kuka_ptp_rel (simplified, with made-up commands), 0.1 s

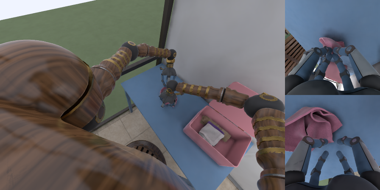R joints 7 76 -115 92 -112 67 97, 578 115 847, 9 -1 -100, -99 7 -9, 48, tips 0 -34 179, 34 0 179, 0 34 179, -34 0 179. L joints 28 76 -110 54 116 -81 -134, 721 189 894, -41 -28 -87, 80 35 -49, 8, tips 0 16 178, 14 0 180, -1 -11 179, -11 -1 180. Torso joints 459. Base. Head 35 58. Camera 96 42 1685, 43 30 -85, 57 -82 0

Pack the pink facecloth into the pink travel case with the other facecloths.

R: PTP_REL {A1 0.01, A2 0.02, A3 -0.82, A4 0.04, A5 -1.04, A6 -0.96, A7 -2.13}
R: GRIP(47.8)
L: GRIP(0.0)
